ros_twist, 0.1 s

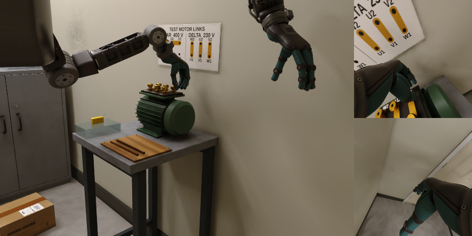R 630 -67 278, 4 3 -100, -7 -100 -3, 96, tips 15 -12 123, 21 106 124, 4 106 125, -13 107 122. L 591 440 190, 2 -8 -100, -97 -25 0, 21, tips 15 -29 124, 21 -65 125, 4 -65 125, -12 -65 122. Base. Camera 31 -580 370, 46 85 -26, 88 -47 2

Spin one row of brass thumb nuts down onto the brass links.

right_twist: {linear: {x: 0.000, y: 0.000, z: 0.000}, angular: {x: 0.00, y: 0.00, z: 0.00}}
right_gripper: {position: 0.096}
right_thumb: {thumb_x: 0.000, thumb_y: 0.000, thumb_z: 0.000}
right_index: {index_x: 0.000, index_y: 0.000, index_z: 0.000}
right_middle: {middle_x: 0.000, middle_y: 0.000, middle_z: 0.000}
right_ring: {ring_x: 0.000, ring_y: 0.000, ring_z: 0.000}
left_twist: {linear: {x: -0.055, y: 0.200, z: 0.001}, angular: {x: 0.00, y: 0.00, z: 0.00}}
left_gripper: {position: 0.021}
left_thumb: {thumb_x: 0.000, thumb_y: 0.000, thumb_z: 0.000}
left_index: {index_x: 0.000, index_y: 0.000, index_z: 0.000}
left_middle: {middle_x: 0.000, middle_y: 0.000, middle_z: 0.000}
left_ring: {ring_x: 0.000, ring_y: 0.000, ring_z: 0.000}
cmd_vel: {linear: {x: 0.000, y: 0.000}, angular: {z: 0.00}}
